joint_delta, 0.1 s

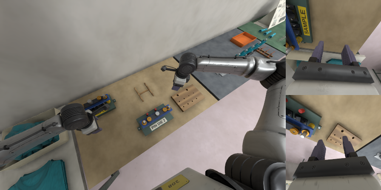R joints 97 68 -108 118 87 -79 0, 437 -348 214, 0 0 -100, 76 -65 0, 51. L joints 80 45 -91 126 80 -87 -2, 401 161 196, 0 0 -100, -99 -11 0, 53. Torso joints 380. Base. Head -24 62. Camera 218 -26 710, 42 -19 -89, -41 -91 0

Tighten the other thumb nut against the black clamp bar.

R504514511448516487432540 L500500500500500500500540 B500500500
